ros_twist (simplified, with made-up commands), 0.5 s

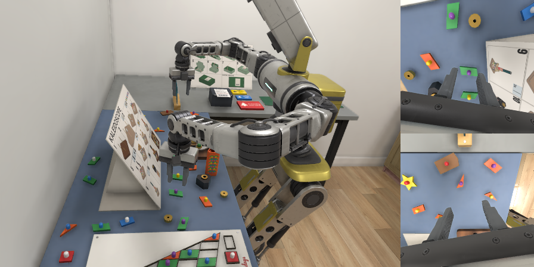R 379 -400 151, -1 0 -100, -97 -23 0, 56. L 423 173 85, -1 0 -100, 93 -37 0, 38. Base. Camera 489 899 675, -15 -86 -49, -99 12 9

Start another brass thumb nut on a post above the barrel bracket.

right_twist: {linear: {x: 0.000, y: 0.000, z: 0.000}, angular: {x: 0.00, y: 0.00, z: 0.00}}
right_gripper: {position: 0.056}
left_twist: {linear: {x: 0.051, y: 0.162, z: -0.056}, angular: {x: 0.01, y: 0.00, z: 1.05}}
left_gripper: {position: 0.038}
cmd_vel: {linear: {x: 0.000, y: 0.000}, angular: {z: 0.000}}
